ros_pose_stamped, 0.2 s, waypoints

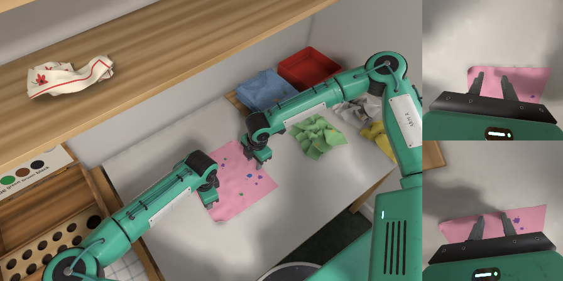R 550 -98 14, 0 1 -100, -100 -4 0, 39. L 503 134 63, 0 1 -100, 99 -12 0, 41. Base. Camera 134 279 938, 52 -26 -81, -53 -84 -7
right_pose: {position: {x: 0.5498, y: -0.0979, z: 0.0138}, orientation: {x: -0.722, y: 0.692, z: 0.004, w: 0.004}}
right_gripper: {position: 0.0389}
left_pose: {position: {x: 0.5032, y: 0.1343, z: 0.0626}, orientation: {x: -0.750, y: -0.662, z: -0.004, w: 0.003}}
left_gripper: {position: 0.0408}
base: {forward: 0.0000, left: 0.0000, turn_left: 0.000}

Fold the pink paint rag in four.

right_pose: {position: {x: 0.5497, y: -0.0981, z: 0.0124}, orientation: {x: -0.722, y: 0.692, z: 0.004, w: 0.004}}
left_pose: {position: {x: 0.5093, y: 0.1336, z: 0.0591}, orientation: {x: -0.744, y: -0.668, z: -0.002, w: 0.000}}
base: {forward: 0.0001, left: 0.0001, turn_left: 0.000}
